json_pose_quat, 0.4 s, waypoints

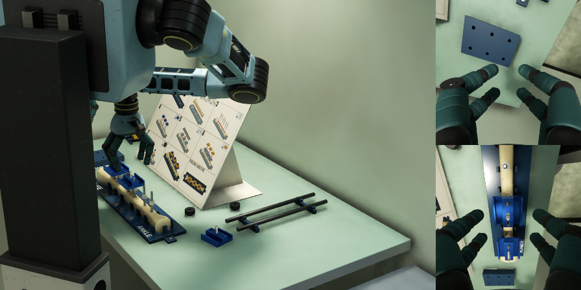R 234 5 132, 1 1 -100, -80 59 0, 61, tips 18 -39 131, 19 39 131, -19 39 131, -19 -39 131. L 423 279 140, 0 -1 -100, -95 30 0, 24, tips 19 20 131, 19 -20 131, -19 -19 131, -19 20 131. Base. Camera -1110 -796 795, 86 36 -37, 38 -92 0
{"right": {"position": [0.234, 0.005, 0.132], "rotation": [0.005, -0.450, 0.893, 0.002], "gripper": 0.061, "thumb": [0.018, -0.039, 0.131], "index": [0.019, 0.039, 0.131], "middle": [-0.019, 0.039, 0.131], "ring": [-0.019, -0.039, 0.131]}, "left": {"position": [0.423, 0.279, 0.140], "rotation": [0.000, 0.590, -0.807, 0.003], "gripper": 0.024, "thumb": [0.019, 0.020, 0.131], "index": [0.019, -0.020, 0.131], "middle": [-0.019, -0.019, 0.131], "ring": [-0.019, 0.020, 0.131]}, "base": [0.000, 0.000, 0.000]}

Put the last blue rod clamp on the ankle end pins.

{"right": {"position": [0.234, 0.006, 0.141], "rotation": [0.004, -0.450, 0.893, 0.001], "ring": [-0.019, -0.040, 0.131]}, "left": {"position": [0.422, 0.279, 0.140], "rotation": [0.000, 0.590, -0.807, -0.001], "gripper": 0.025}}
